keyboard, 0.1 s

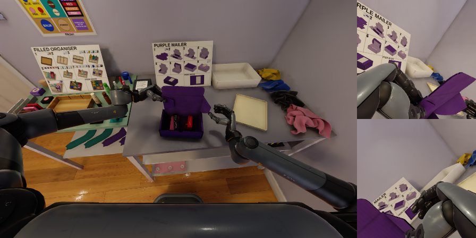R 172 435 381, -71 13 69, 68 -14 72, 31, tips 17 23 124, 26 71 124, 6 70 124, -15 70 121. L -64 418 457, 90 32 -31, -35 8 -93, 0, tips 16 -30 123, 23 -47 124, 6 -48 124, -13 -47 120. Base. Head 0 53. Camera 590, 0 79 61, 100 0 0

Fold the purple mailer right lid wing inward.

R> d6 r1 w2 q4 l1 L> x1
